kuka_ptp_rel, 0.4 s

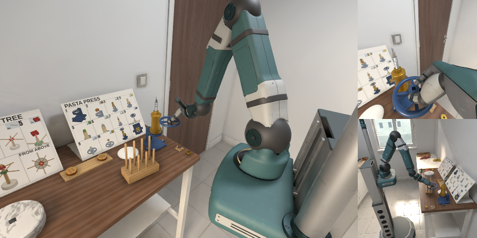R joints 33 26 140 -41 57, 491 -238 1086, 66 17 -73, 25 -97 0, 13, tips 14 27 124, 15 65 125, 7 45 63. Torso joints 792. Base. Camera 78 519 1528, 39 -80 -45, -88 -47 8

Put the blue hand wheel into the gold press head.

PTP_REL {A1 0.22, A2 -11.92, A3 -6.50, A4 18.32, A5 -0.25}
GRIP(0.0)
